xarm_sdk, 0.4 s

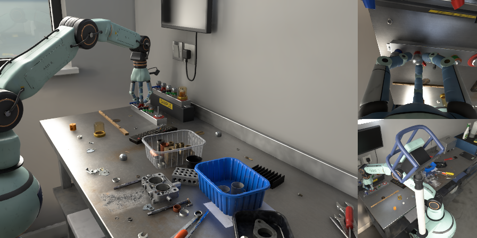R 566 302 61, 1 1 -100, -40 -91 -1, 25, tips 0 -21 146, 16 11 147, -15 14 147. Base. Camera -55 -1033 488, 49 80 -34, 85 -52 1
arm.set_servo_cartesian([566.0, 301.6, 61.2, -179.5, -0.3, -23.8])
arm.set_gripper_position(149)
arm.move_thumb(0.0, -21.2, 146.3)
arm.move_index(16.1, 11.2, 146.5)
arm.move_middle(-15.5, 13.5, 146.7)
base.move(0.0, 0.0, 0.0)

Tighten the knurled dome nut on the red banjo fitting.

arm.set_servo_cartesian([565.9, 301.5, 61.6, -180.0, -0.5, 22.0])
arm.set_gripper_position(126)
arm.move_thumb(0.0, -17.1, 146.3)
arm.move_index(13.4, 8.0, 146.5)
arm.move_middle(-13.2, 8.0, 146.8)
